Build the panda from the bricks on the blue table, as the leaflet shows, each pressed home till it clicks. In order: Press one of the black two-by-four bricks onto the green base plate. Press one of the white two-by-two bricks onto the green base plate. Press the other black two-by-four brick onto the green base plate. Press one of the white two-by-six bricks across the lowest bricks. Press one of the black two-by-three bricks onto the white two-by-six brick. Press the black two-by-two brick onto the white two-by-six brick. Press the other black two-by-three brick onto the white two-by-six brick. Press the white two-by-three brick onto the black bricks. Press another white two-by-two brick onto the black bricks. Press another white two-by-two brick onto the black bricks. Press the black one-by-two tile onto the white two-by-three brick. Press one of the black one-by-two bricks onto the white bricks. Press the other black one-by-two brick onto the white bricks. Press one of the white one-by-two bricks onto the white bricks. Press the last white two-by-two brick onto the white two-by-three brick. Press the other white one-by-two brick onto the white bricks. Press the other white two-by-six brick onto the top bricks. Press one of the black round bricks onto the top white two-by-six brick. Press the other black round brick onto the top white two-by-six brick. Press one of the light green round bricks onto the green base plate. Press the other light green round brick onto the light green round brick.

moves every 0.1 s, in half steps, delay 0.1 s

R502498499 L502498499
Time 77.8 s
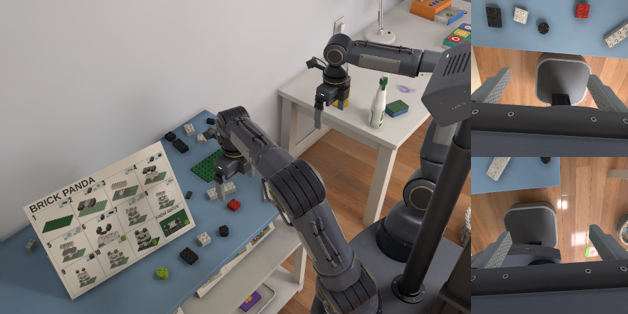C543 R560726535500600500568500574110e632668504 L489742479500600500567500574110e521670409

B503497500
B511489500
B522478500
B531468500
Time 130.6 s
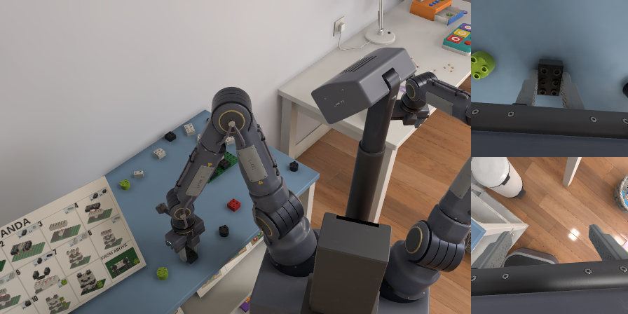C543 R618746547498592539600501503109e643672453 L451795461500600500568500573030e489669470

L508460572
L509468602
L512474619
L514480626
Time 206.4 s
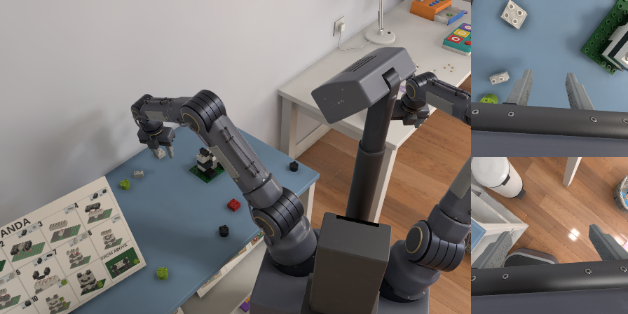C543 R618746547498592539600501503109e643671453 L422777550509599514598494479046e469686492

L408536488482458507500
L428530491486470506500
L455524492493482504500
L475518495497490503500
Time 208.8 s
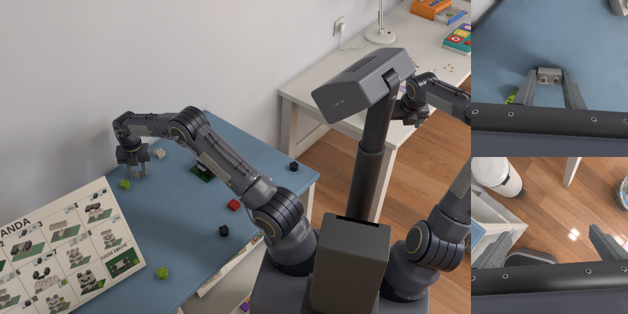C543 R618746547498592539600501503109e643672453 L400796547500600500599500510031e457706503

hold
L503496497
L503482497500502500500
L510464499500506500500
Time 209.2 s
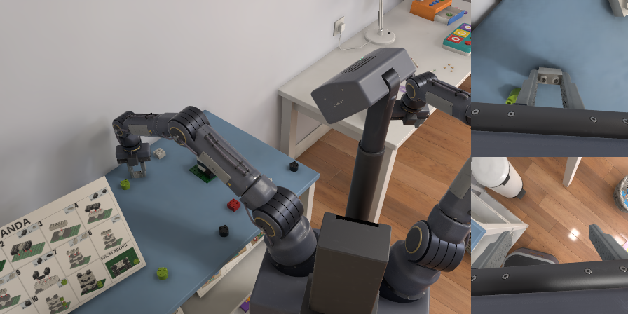C543 R618746547498592539600501503109e643672453 L400796547500600500599500510030e457706503

L534448500500518500500
L564442501500530500500
L591440502500542500500
L607440502500550500500
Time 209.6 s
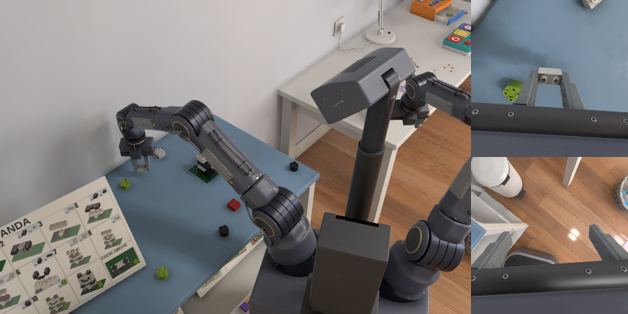C543 R618746547498592539600501503109e643672453 L407788548500600500600500498030e462698501

L617444503500550500500
L619446502499548499500
L620448503499550499500
L617450503499552499500
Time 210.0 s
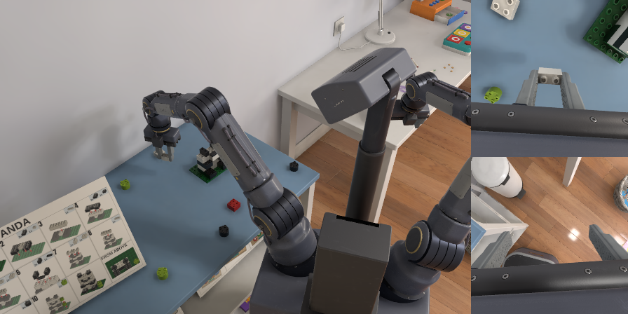C543 R618746547498592539600501503109e643672453 L430776549500600500593501464030e474683493

L605458502500548500500
L583472501500540500500
L561486501500526500500
L540498500500514497500
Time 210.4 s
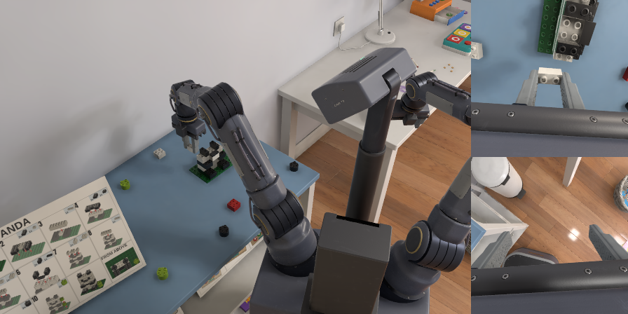C543 R618746547498592539600501503109e643672453 L451768549499600500576501435030e481675485

L520500500
hold
hold
hold
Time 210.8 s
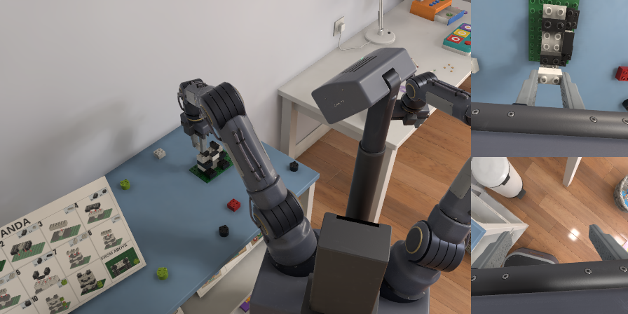C543 R618746547498592539600501503109e643672453 L457768550500600500571500430030e482674484

hold
L499504496
L499512496
L499518496
L500520497
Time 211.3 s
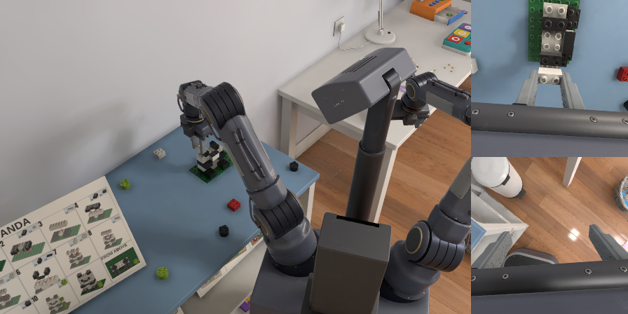C543 R618746547498592539600501503109e643672453 L456770550501600500571500430030e482675484

L501520499
L503518500
L503512497
L503506497
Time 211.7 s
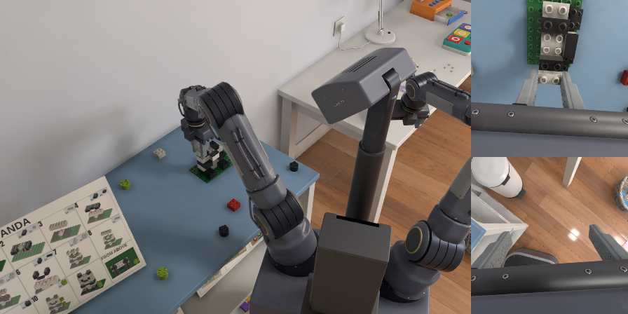C543 R618746547498592539600501503109e643672453 L456774550501600500571500430030e481676486

L501502499
L500500500
hold
L501500496
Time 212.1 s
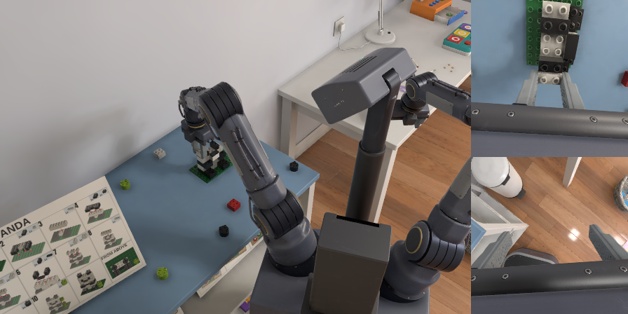C543 R618746547498592539600501503109e643672453 L456775550501600500571500430030e481676487

L501506496
L501512496
hold
hold
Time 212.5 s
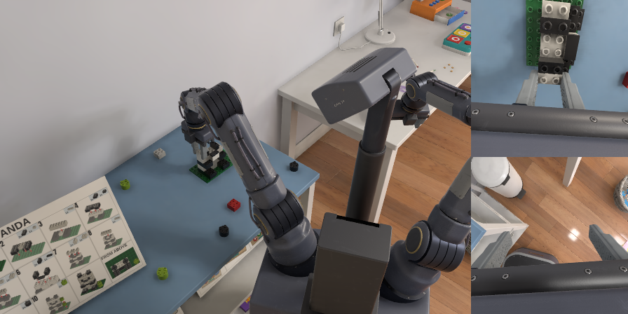C543 R618746547498592539600501503109e643672453 L456776550500600501571500430030e481676487

L501502499
L501498499499500501510
hold
hold
hold
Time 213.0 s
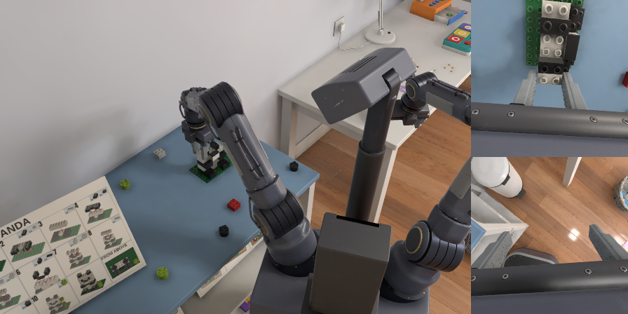C543 R618746547498592539600501503109e643672453 L457776550500600500571500430040e481676487

L500494497
L500482497
L497470500
L486462509501502499500
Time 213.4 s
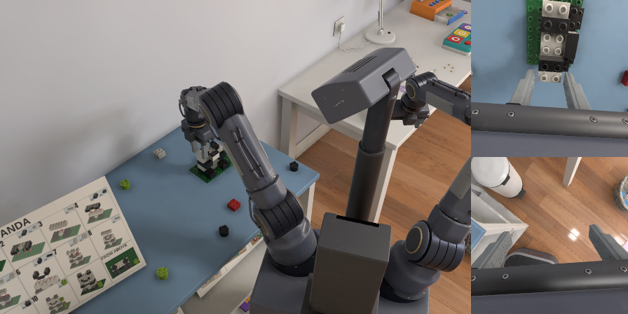C543 R618746547498592539600501503109e643672453 L456773550500600500572500430040e481676486

L466466520500506500503
L439490536500510500500
L418518549500514500505
L407534554500516500500
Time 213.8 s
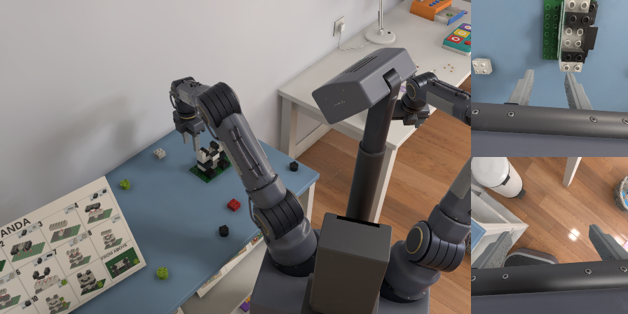C543 R618746547498592539600501503109e643672453 L445771557500600500567500425045e477681493

L404540557500516500500
L407542557501514501500
L408546556501514501504
L418544549501512501500
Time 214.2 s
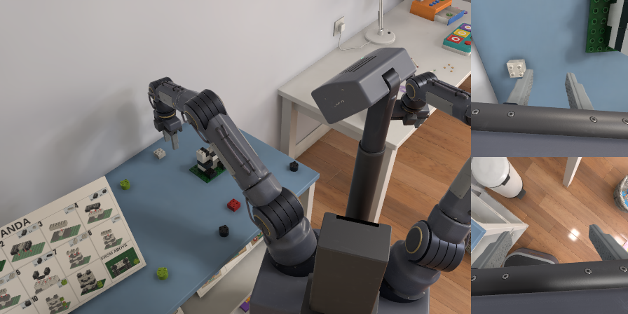C543 R618746547498592539600501503109e643672452 L427778568500600500559499419049e469693504

L437538539501510501500
L456530524
L479522513501504501500
L490510504
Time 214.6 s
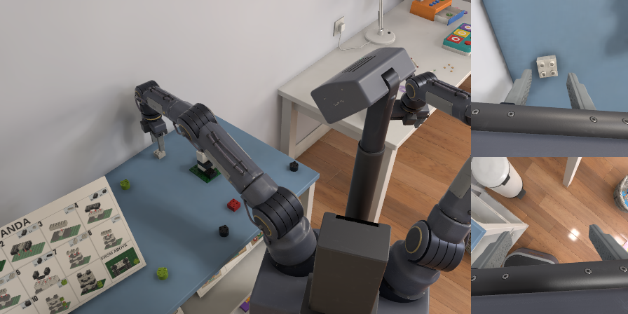C543 R618746547498592539600501503109e643672452 L415786575500600500554499416049e462711513

hold
hold
hold
L503502497501492501500
L503506497500484500500
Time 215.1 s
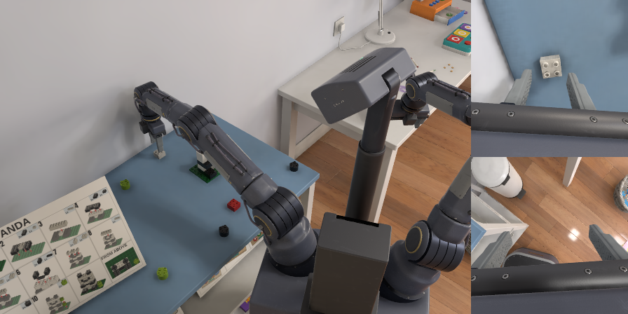C543 R618746547498592539600501503109e643672452 L414787575500600500553500415049e462714514

L506512497500474500500
L506516497500470500500
L503520497500476500500
L503524497500486500500
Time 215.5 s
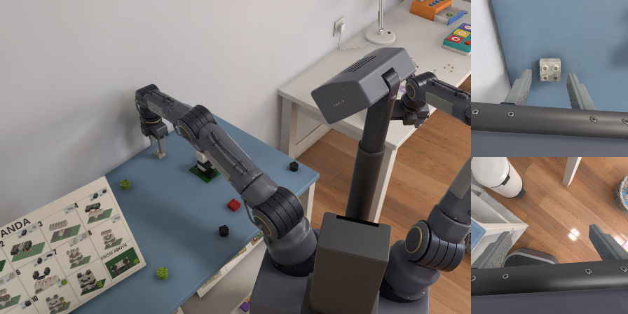C543 R618746547498592539600501503109e643672452 L415790575500600500567500425049e462714515

L501528499
L501524499501498501500
L501514496
L501502496500500500460
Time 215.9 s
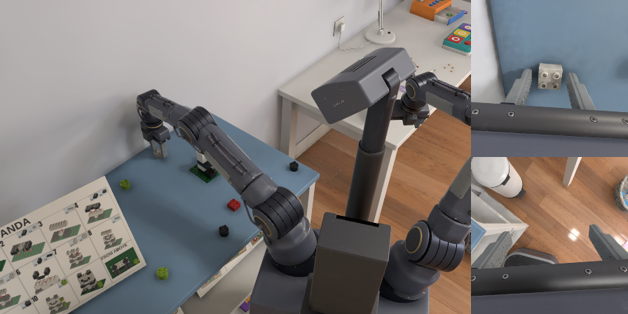C543 R618746547498592539600501503109e643672452 L415796575500600500571500430049e462716515

L500496497500500500460
L501498499500500500460
hold
hold
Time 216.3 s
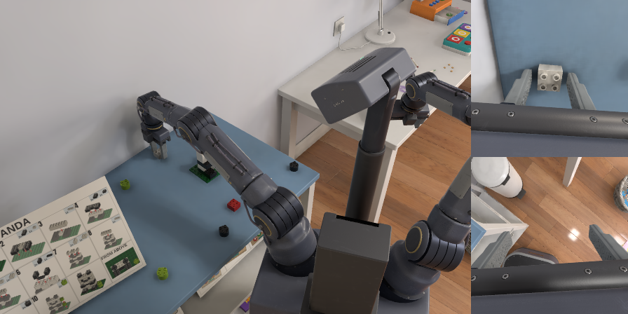C543 R618746547498592539600501503109e643672452 L415796575500600500571500430049e461716515

L501498499500500500462
hold
hold
L500494497
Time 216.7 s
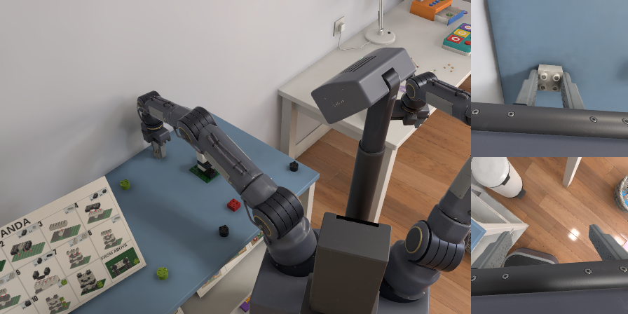C543 R618746547498592539600501503109e643672452 L415797575500600500571500430030e461716515

L503482497
L508464494
L532444487
L559432477
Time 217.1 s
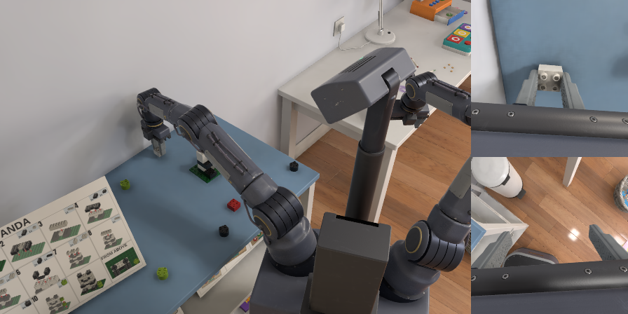C543 R618746547498592539600501503109e643672452 L416792575500600500572500430030e462714515

L582424468
L596426463e541404445
L604428460
L604430460
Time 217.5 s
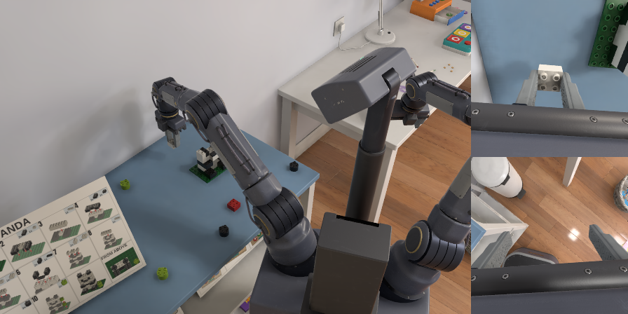C543 R618746547498592539600501503109e643672452 L434777568499600500571501430030e470694505

L609432458
L604440460
L597464464
L583490470
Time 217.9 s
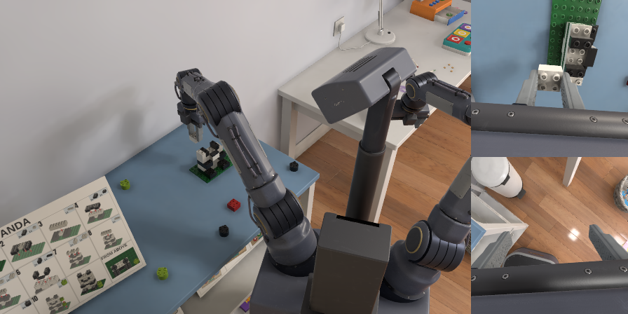C543 R618746547498592539600501503109e643672453 L456764560499600500572501430030e480679493

L549514481
L518524493
L503518497
hold
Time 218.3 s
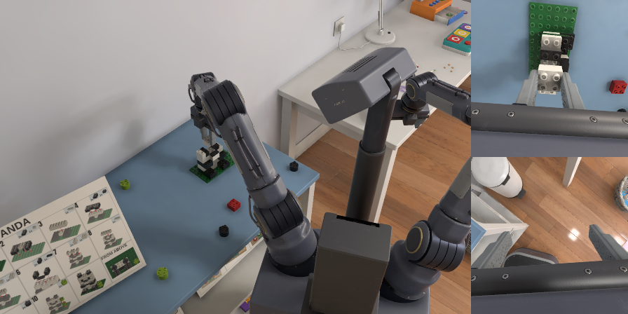C543 R618746547498592539600501503109e643672453 L464768557500600500572500430030e483676488

L500498497
hold
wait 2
L500504500
L501510501
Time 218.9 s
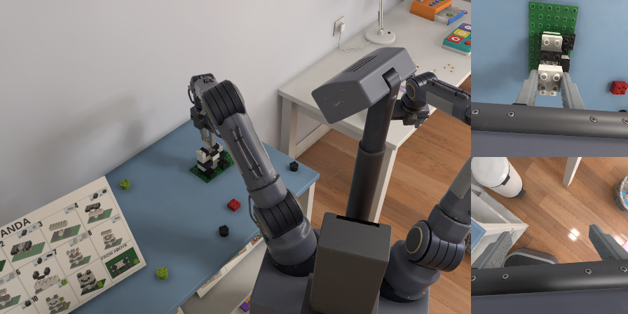C543 R618746547498592539600501503109e643672453 L464768557500600500572500430030e482676489

L501518499
L503520497
L500516497
L501510499
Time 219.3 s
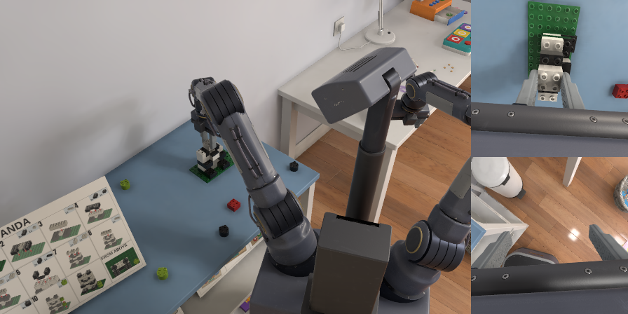C543 R618746547498592539600501503109e643672453 L464772558500600500572500430030e482677490

hold
hold
hold
L500502497
L501506496
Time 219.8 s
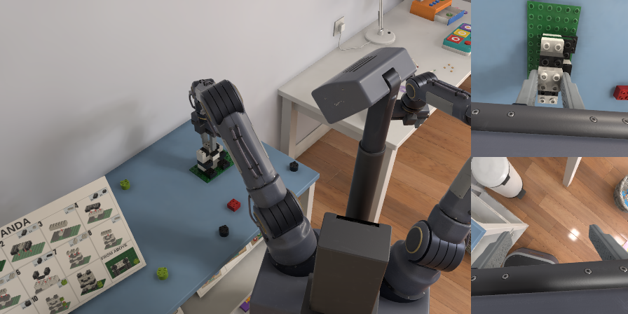C543 R618746547498592539600501503109e643672453 L464773558500600500572500430030e482677491

L503506497
L501504499
L501504499
L500504497
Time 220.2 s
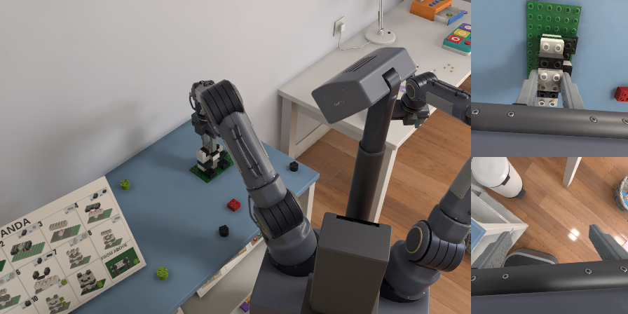C543 R618746547498592539600501503109e643672453 L464775558500600500572500430030e481677491

L500510497
L500518497
hold
L500512497
